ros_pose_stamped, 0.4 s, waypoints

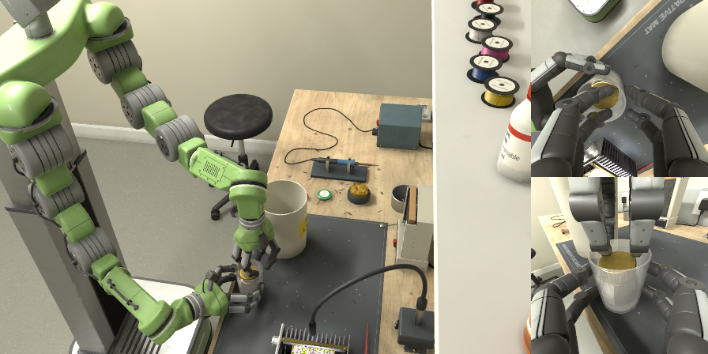R 543 -223 36, 59 76 -27, 79 -61 0, 62, tips 18 -38 147, 18 40 146, -18 38 146, -18 -37 146. L 564 -202 83, 1 -1 -100, 67 74 0, 14, tips 19 15 147, 18 -15 147, -18 -17 146, -18 16 146. Camera 829 -1018 1119, -20 72 -66, 97 22 -6
right_pose: {position: {x: 0.5426, y: -0.2234, z: 0.0359}, orientation: {x: -0.716, y: -0.352, z: -0.542, w: 0.265}}
right_gripper: {position: 0.0618}
right_thumb: {thumb_x: 0.0185, thumb_y: -0.0380, thumb_z: 0.1467}
right_index: {index_x: 0.0184, index_y: 0.0399, index_z: 0.1465}
right_middle: {middle_x: -0.0184, middle_y: 0.0378, middle_z: 0.1465}
right_ring: {ring_x: -0.0184, ring_y: -0.0366, ring_z: 0.1465}
left_pose: {position: {x: 0.5637, y: -0.2017, z: 0.0827}, orientation: {x: 0.357, y: 0.934, z: -0.003, w: 0.006}}
left_gripper: {position: 0.0141}
left_thumb: {thumb_x: 0.0187, thumb_y: 0.0147, thumb_z: 0.1467}
left_index: {index_x: 0.0184, index_y: -0.0154, index_z: 0.1466}
left_middle: {middle_x: -0.0184, middle_y: -0.0174, middle_z: 0.1464}
left_ring: {ring_x: -0.0184, ring_y: 0.0162, ring_z: 0.1465}

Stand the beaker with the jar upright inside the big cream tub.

right_pose: {position: {x: 0.5432, y: -0.2233, z: 0.0353}, orientation: {x: -0.716, y: -0.353, z: -0.542, w: 0.265}}
right_gripper: {position: 0.0796}
right_thumb: {thumb_x: 0.0185, thumb_y: -0.0483, thumb_z: 0.1467}
right_index: {index_x: 0.0184, index_y: 0.0496, index_z: 0.1465}
right_middle: {middle_x: -0.0184, middle_y: 0.0485, middle_z: 0.1465}
right_ring: {ring_x: -0.0184, ring_y: -0.0477, ring_z: 0.1465}
left_pose: {position: {x: 0.5631, y: -0.2003, z: 0.0792}, orientation: {x: 0.359, y: 0.933, z: 0.004, w: 0.001}}
left_gripper: {position: 0.0014}
left_thumb: {thumb_x: 0.0187, thumb_y: 0.0096, thumb_z: 0.1467}
left_index: {index_x: 0.0184, index_y: -0.0074, index_z: 0.1466}
left_middle: {middle_x: -0.0184, middle_y: -0.0111, middle_z: 0.1466}
left_ring: {ring_x: -0.0184, ring_y: 0.0082, ring_z: 0.1465}
